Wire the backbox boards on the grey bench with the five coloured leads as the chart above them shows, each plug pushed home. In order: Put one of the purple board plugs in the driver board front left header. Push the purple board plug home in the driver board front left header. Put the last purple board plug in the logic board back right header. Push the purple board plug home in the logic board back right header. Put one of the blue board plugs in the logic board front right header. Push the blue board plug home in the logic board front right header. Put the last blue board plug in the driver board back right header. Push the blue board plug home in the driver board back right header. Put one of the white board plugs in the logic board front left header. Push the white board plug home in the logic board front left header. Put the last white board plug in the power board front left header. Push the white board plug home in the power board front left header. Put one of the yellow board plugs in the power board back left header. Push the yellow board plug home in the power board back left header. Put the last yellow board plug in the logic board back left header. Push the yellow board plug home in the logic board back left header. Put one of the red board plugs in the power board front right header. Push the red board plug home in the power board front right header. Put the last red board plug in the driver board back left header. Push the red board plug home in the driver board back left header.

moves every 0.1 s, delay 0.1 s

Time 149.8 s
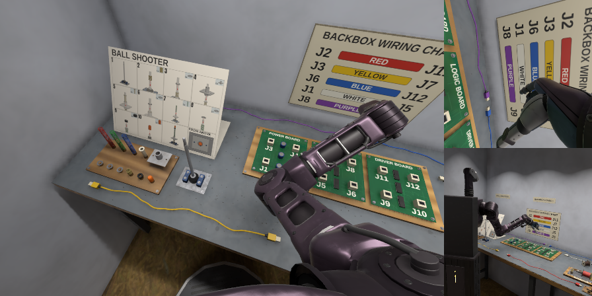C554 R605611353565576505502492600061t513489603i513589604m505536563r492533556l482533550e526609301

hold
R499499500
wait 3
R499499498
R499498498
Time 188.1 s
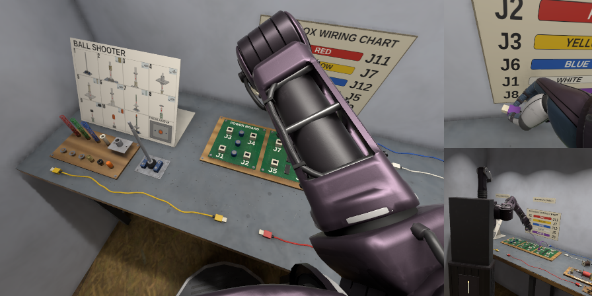C554 R533620399456579542569500572005t513527604i513550605m506538553r492535547l482535543e513540322

B470449500
B473455500
B479464500
B484473500
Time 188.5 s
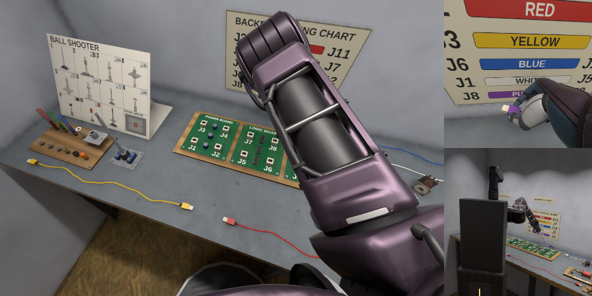C554 R532620399455579542569500572005t513527604i513550605m506538553r492535547l482535543e513540322

B490483500
hold
hold
hold
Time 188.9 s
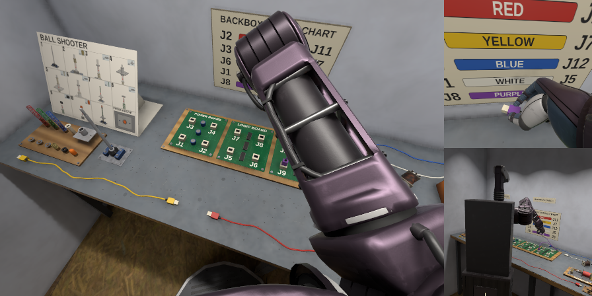C554 R532619399455579543569500572005t513527604i513550605m506538553r492535547l482535543e510540322

B500499500
hold
hold
hold
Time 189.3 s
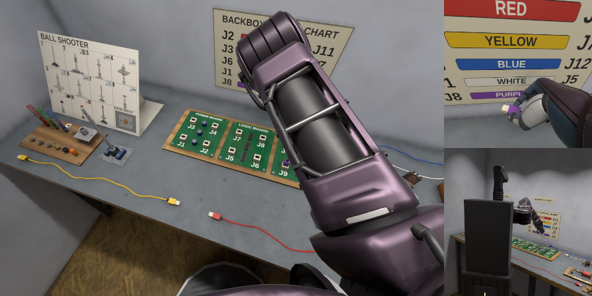C554 R533620399455579542569500572005t513527604i513550605m506538553r492535547l482535543e512540322

hold
R505498496t504520493r500501499
R515498492
R524498488
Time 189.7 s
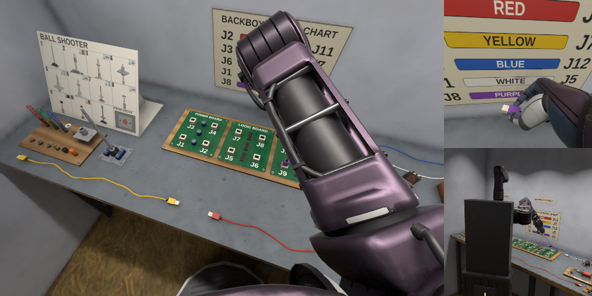C554 R533620399456579542569500572005t513527604i513550605m506538553r492535547l482535543e513540322

R527498486e517494503
R524498488e518494503
R519498490e515495502
R510498494
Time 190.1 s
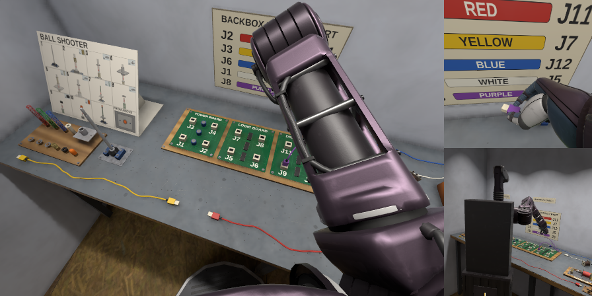C554 R544619394456579543569500572005t515527604i513550605m506538553r492536547l482535542e519538323

hold
hold
Rt501520492
hold
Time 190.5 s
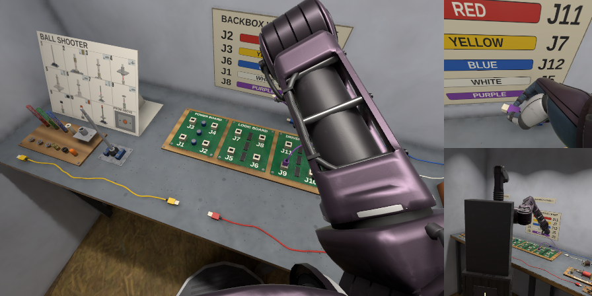C554 R546619393456579542569500572005t515527604i513550605m506538553r492536547l482535542e520537323

Re493506500
Re481515499
R499500499e471525497
Re470532496
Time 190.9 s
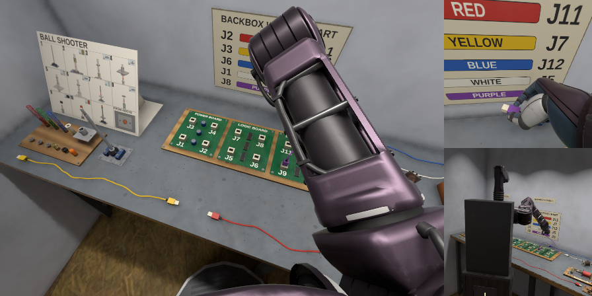C554 R546619393456579542569500572005t514527604i513550605m506538553r492536547l482535542e513542323

Re472534494
hold
hold
hold
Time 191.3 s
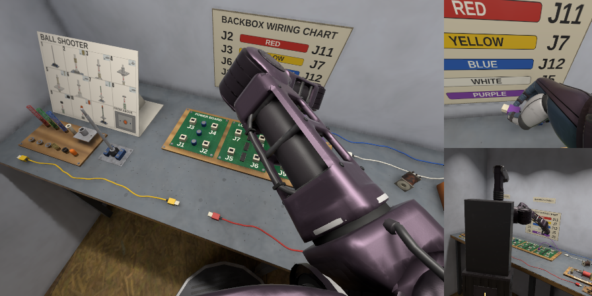C554 R546619393456579542569500572005t514527604i513550605m506538553r492536547l482535542e507551321

hold
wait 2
Rt500519492
hold
R499499498
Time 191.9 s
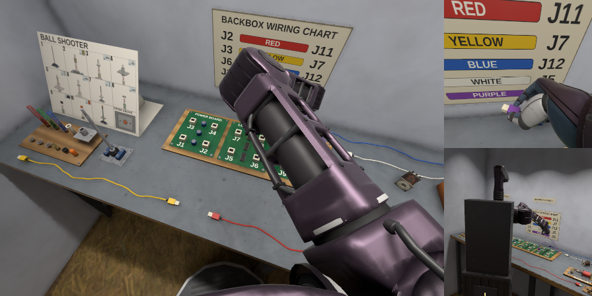C554 R546619393456579542569500572005t514527604i513550605m506538553r492536547l482535542e507551321

hold
hold
R499499499
hold
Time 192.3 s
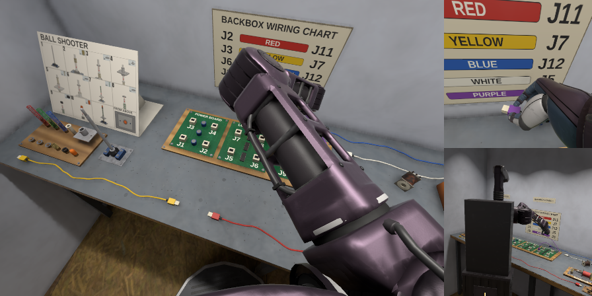C554 R546619393456579542569500572005t512527604i513550605m506538553r492536547l482535542e506551321

R498499499
Re481543491
Re473602472
Re497640456
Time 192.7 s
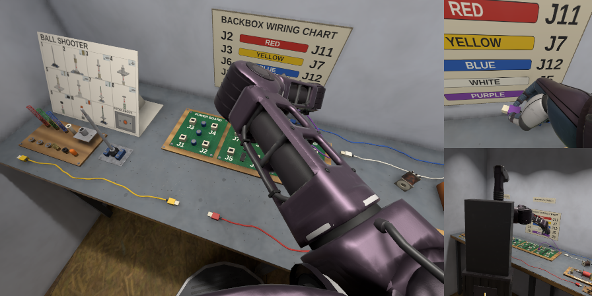C554 R547619393456579543570500572005t512527603i513550605m506538553r492536547l482535542e504555320

Re540638449
hold
Rt503519493
R488505497
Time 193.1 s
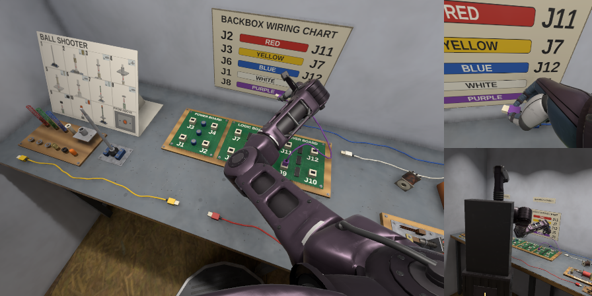C554 R547619393457579543570500572005t512527603i513550605m506538553r492536547l482535542e508597307

hold
hold
hold
R500499499500499500500
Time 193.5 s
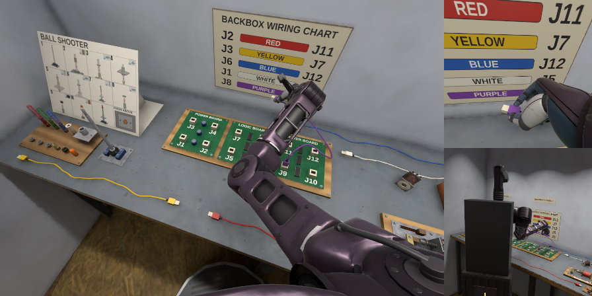C554 R546619393456579543569500572005t513527604i513550605m506538553r492536547l482535542e511601305

R499499498501497497500e505506497
R498498496502495494500e510512493
R498497494503492490500e514517489
R497496493504490488500e517518488
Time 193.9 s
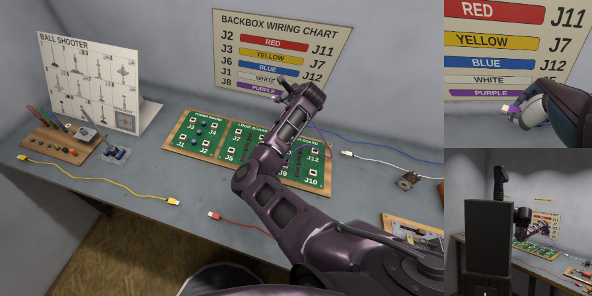C554 R546619392459581541564494576005t513527604i513550605m506538553r492536547l482535542e514605302

R496496493504488486500e519519486
R495496493504487486500e521518486
R495496493505487486500e524517486
R496497492505487486500e526516485
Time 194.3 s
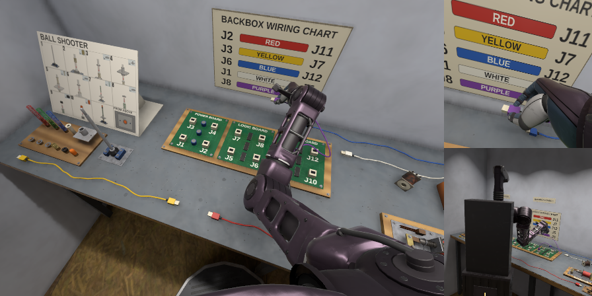C554 R545617390468586540550480584005t513527604i513550605m506538553r492536547l482535542e519610298

R496497492505488485500e527514486
R495497492504488485500e528513486
R494496492504488486500e530510487
R494497492504487486500e532508487
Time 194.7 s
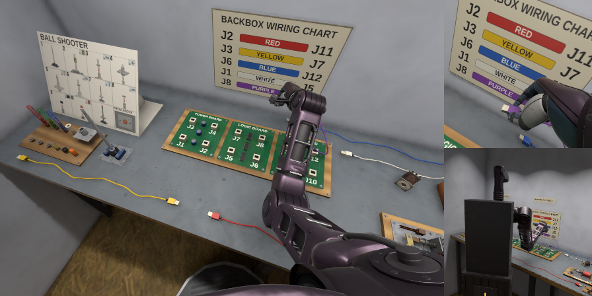C554 R543617388479589540530467589005t513527604i513550605m506538553r492536547l482535542e529616292

R494497491505487486500e533506488
R494498491505487485500e532504488
R493497491504487486500e527502490
R493497491504487486500
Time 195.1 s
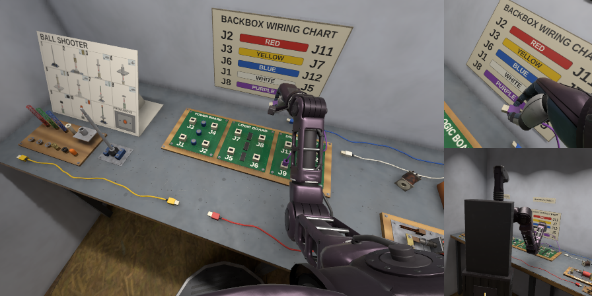C554 R541616384491590543503457590005t513527604i513550605m506538553r492536547l482535542e544619286

R493498491504488486500
R493498491505488485500
R493498491505488486500
R493498491504487486500
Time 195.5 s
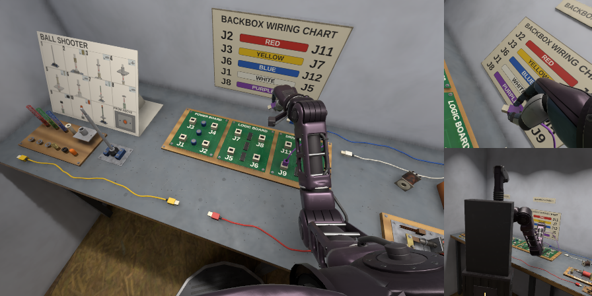C554 R539615381502588548479454586005t513527604i513550605m506538553r492536547l482535542e551619283

R493499490504487486500
R493499490504487485500
R492500490504488485500
R492499490504488485500
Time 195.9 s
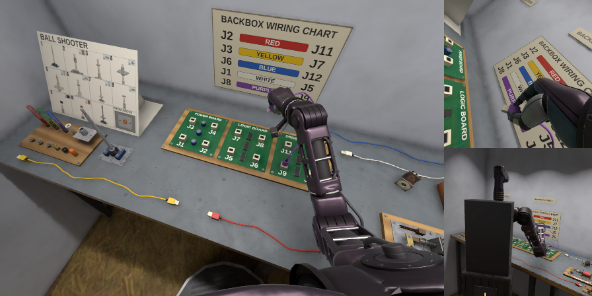C554 R537614378509585552458456579005t513527604i513550605m506538553r492536547l482535542e556618280

R492501489504487486500
R493501489505487486500
R493503489504488486500
R493503489504488486500
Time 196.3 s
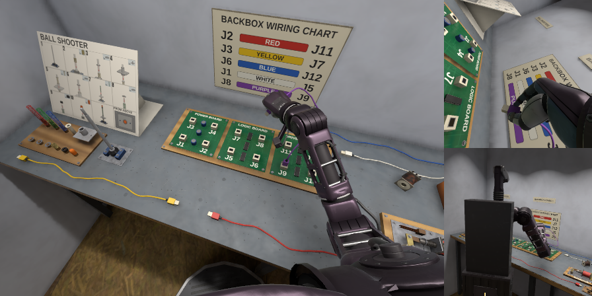C554 R534615374516579559437462568005t513527604i513550605m506538553r492536547l482535542e563617278

R493505490504487485500
R493506490505487485500
R493509489504488486500
R493510489504488486500
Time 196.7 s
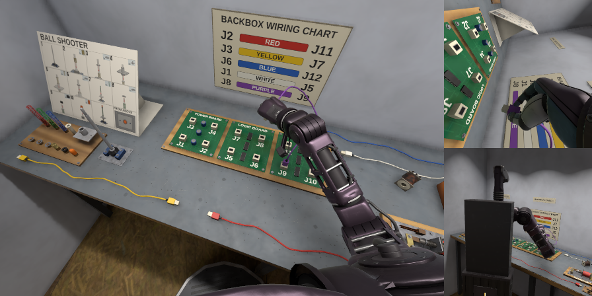C554 R532617371521571567420474553005t513527604i513550605m506538553r492536547l482535542e570614275

R495513491504489487500
R496517493503490488500
R497522495502492491500
R498526497502494493500
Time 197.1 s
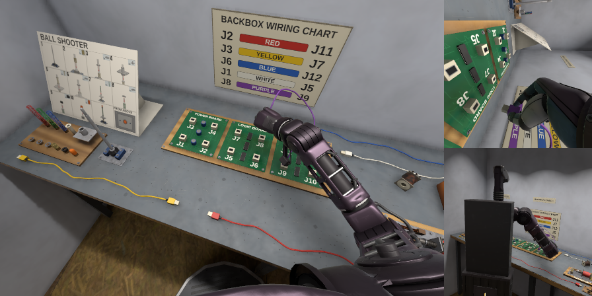C554 R530624368523564574409488539005t513527604i513550605m506538553r492536547l482535542e576611273

R499527499502495495500
R499523500501496496500
R499516499
R499508499500499498500
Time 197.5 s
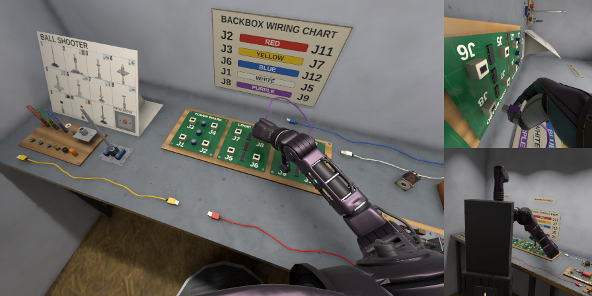C554 R530633367522561576406492534005t513527604i513550605m506538553r492536547l482535542e576611271

hold
hold
hold
hold
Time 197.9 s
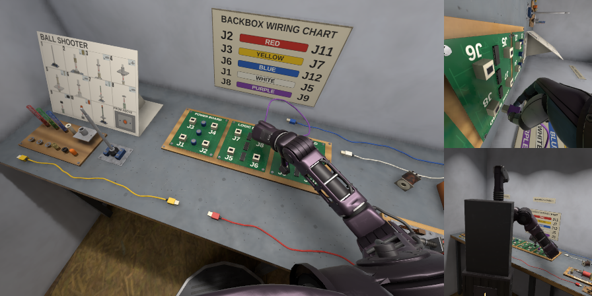C554 R530634367523561576406493533005t513527604i513550605m506538553r492536547l482535542e576611271

hold
hold
R500499500501500500500
R501500500502499500500
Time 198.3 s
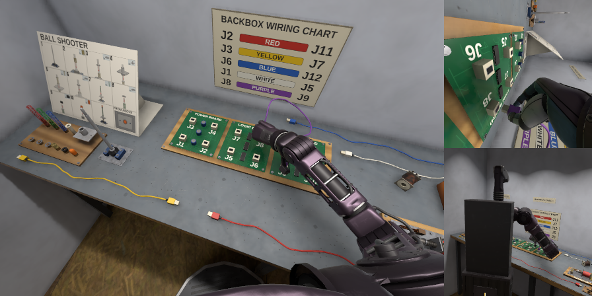C554 R530634367523561576406493533005t513527604i513550605m506538553r492536547l482535542e576611271

R502502500503498500500
R502502500503498500500
R501501500503498499500
R500502500
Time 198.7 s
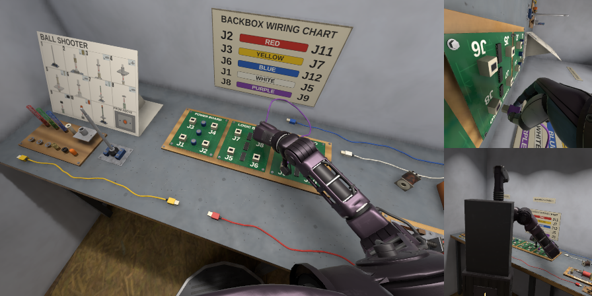C554 R531634368521558579405492531005t513527604i513550605m506538553r492536547l482535542e578611270

R499503500
R499503500
R499502500
R499502500
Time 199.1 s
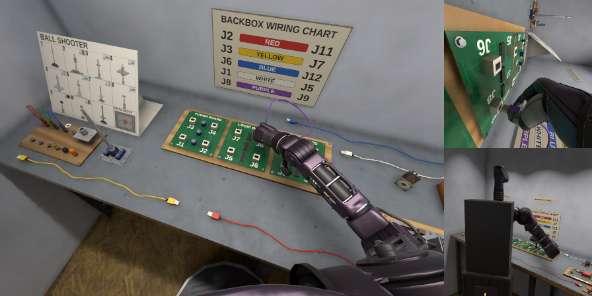C554 R531635368521557579405493530005t513527604i513550605m506538553r492536547l482535542e578611270

R499503499
R498503499500503500500
R498503499500504500500
R499502500500499500500
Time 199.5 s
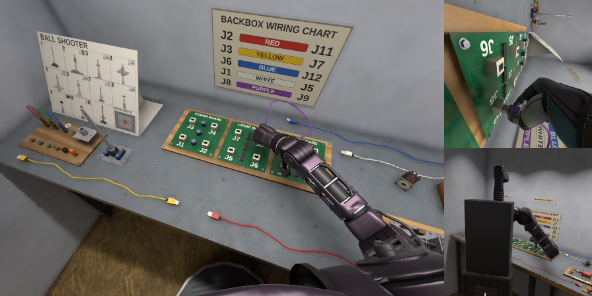C554 R530637368523557579406492533005t513527604i513550605m506538553r492536547l482535542e575613269

R500502500500495500500
R500502500500499500500e499501498
R499503500500506500500t504519493i504480491e485514492
R499504500500503500500
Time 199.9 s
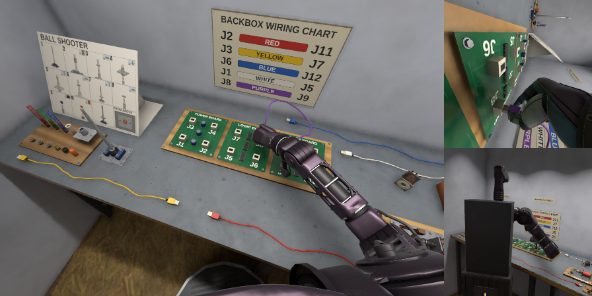C554 R530637368521557579405492531005t513527604i513550605m506538553r492536547l482535542e577611270

R500504499500496500500
R501504500500497500500
R500505500500503500500
R499506500499503500500
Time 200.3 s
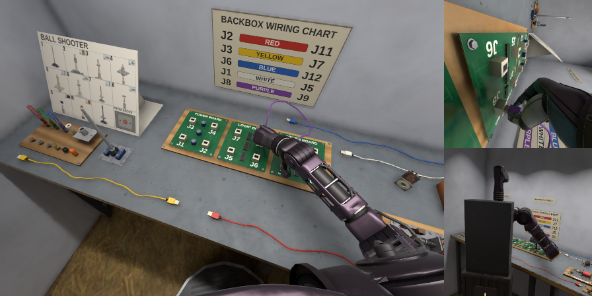C554 R531638368521557580405492531005t513527604i513550605m506538553r492536547l482535542e576612270

R500506500499499499500
R501506501
R501506500
R499500501500500500500
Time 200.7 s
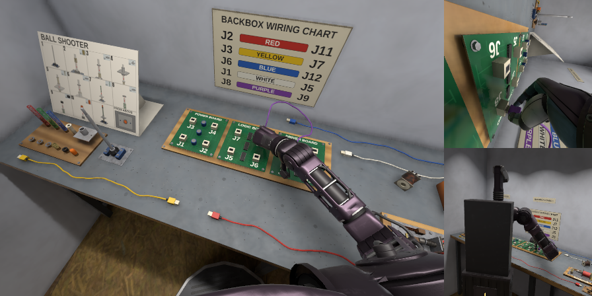C554 R531639368521557580405492531005t513527604i513550605m506538553r492536547l482535542e576613270

R499500500
hold
R500501500
hold
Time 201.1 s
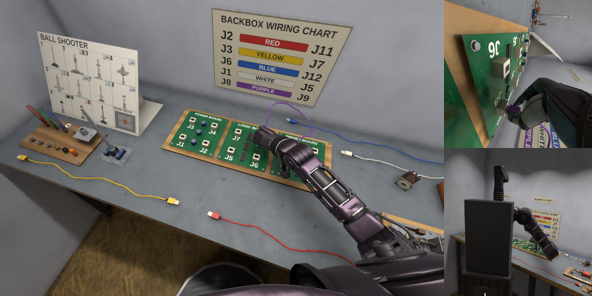C554 R531638368521557580405492531005t514526604i513550605m506538553r492536547l482535542e576612269

hold
hold
R499501500499500500500t502515495i503485494
Rt501505499i501495499
Rt500499500i500501500
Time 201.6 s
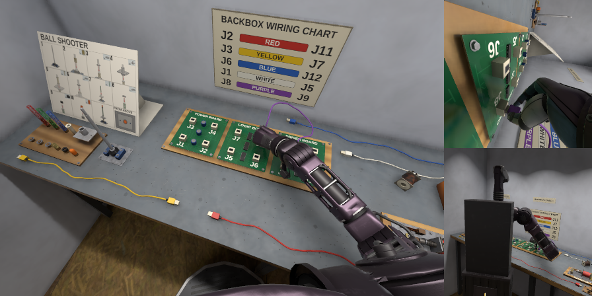C554 R531638368521557579405492531005t514526604i513551605m506538553r492536547l482535542e576612269

Rt500497500i499503500
Rt500496500i499504500
hold
Rt500499500i500502500m500500501r500499501l500500501
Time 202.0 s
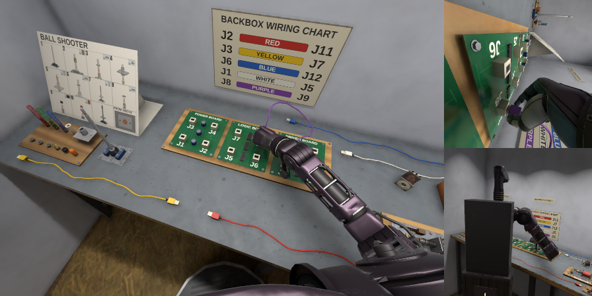C554 R531639368521557579405492531012t514522604i512555605m506538553r492536547l482535542e576612269

Ri500502500m500499505
Rt499500500m500498506r500500504l500499503
R500495501500500499500m499499506r500499504l501498505
R501490501500500498500t499499501r500499506
R500485501499501496500m500501503l500500503
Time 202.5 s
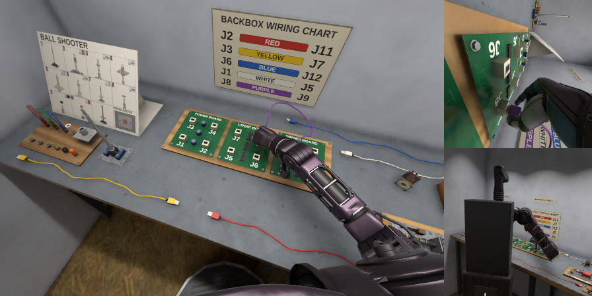C554 R531638368521557579405493531012t513522604i513557605m506536558r492535550l482534546e576612269

R499485501499502496500m500500502r500499503l500500501
R499489501499501497500m500500502r500500502l500500501
Rl500500501
Rm500501501
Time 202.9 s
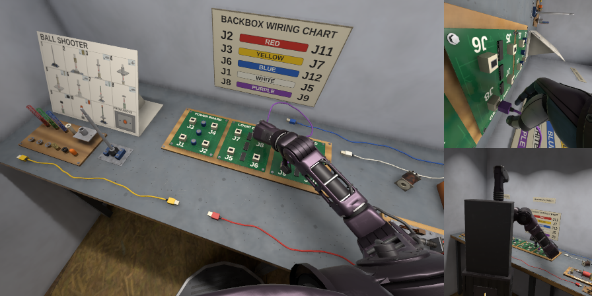C554 R531633368525557578405498532013t513521605i513557605m505536562r492534555l482533549e577611271

Rl501500501
R499500499
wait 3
R499501500
hold
hold
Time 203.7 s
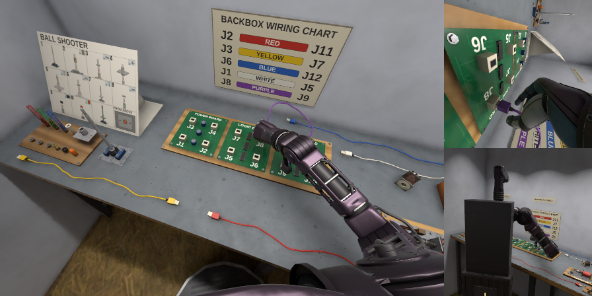C554 R531633368525557578405498532013t513521605i513557605m505537562r492534555l483533550e576611271

R499499499
hold
R499499499t500506500i500495500
R499498499501501499500
Rt500507500i500494500
Rt500506500i501494500
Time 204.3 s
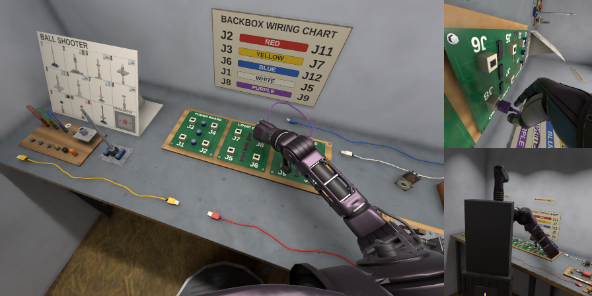C554 R531633368526557578406498533006t513526605i513553606m505537562r492534555l483533550e576611271

Rt500506498i501494498
Rt500502499i500498499
Ri500500501
R499501500t500501500i500501501
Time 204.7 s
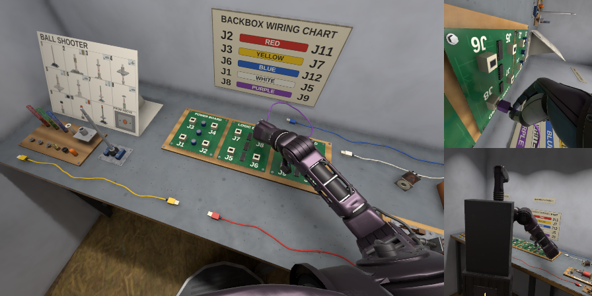C554 R531633368526556578406498533000t513531604i513548605m505537562r492534555l483533550e576612271

R499502499t501510497i502491497m500500498r500500499l500500499
Rt500500501i500499500m500499500r499500500l500500501
R500503499m500500501
R501507499m500500501l500500501
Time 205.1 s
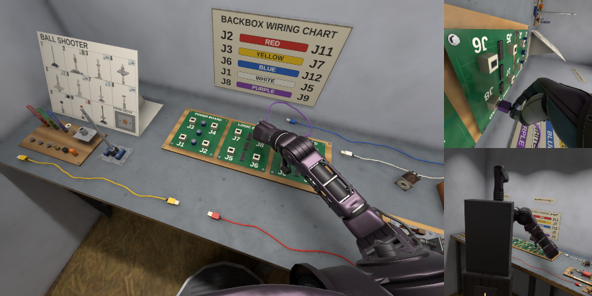C554 R531634368526556578406498533000t512531605i513548606m505536562r491534555l482533550e576612271

R502509499t501499500
R502510498
R503513498i500499499
R504516499
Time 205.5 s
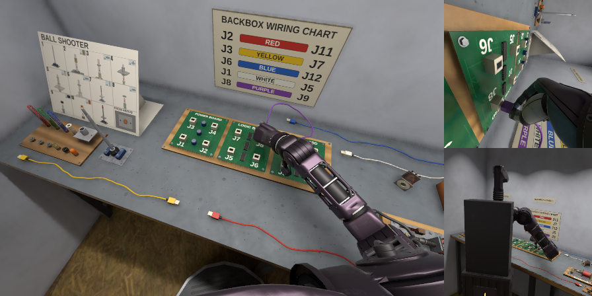C554 R532635368526556579406497533001t512530605i513551606m505537562r491534556l482533550e576612270

R504516499i501495499
R504512499i501493498
R502508499t500501500i502491498
R499503501i502489497
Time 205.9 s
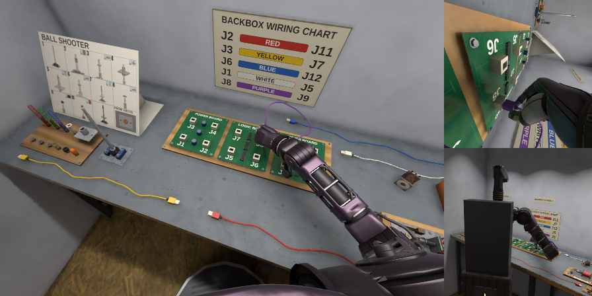C554 R533637368525555580406496533003t513530605i512555607m505537563r491534556l482533550e577612270

R496499503i502487497
R495498503i502487497
R496497502i502488497
hold
